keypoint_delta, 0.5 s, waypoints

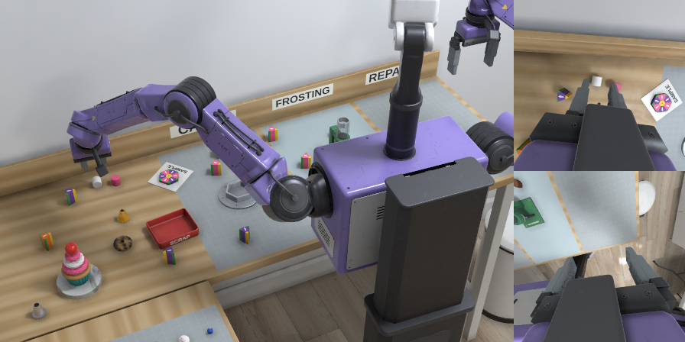R 517 1069 1644, 0 100 0, 94 0 33, 94. L -456 1291 1539, -12 90 41, 96 0 27, 37. Base. Camera 1377, -1 65 76, 100 2 0

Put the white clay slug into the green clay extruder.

R500500500 L497570497498494512497494513 B500500500
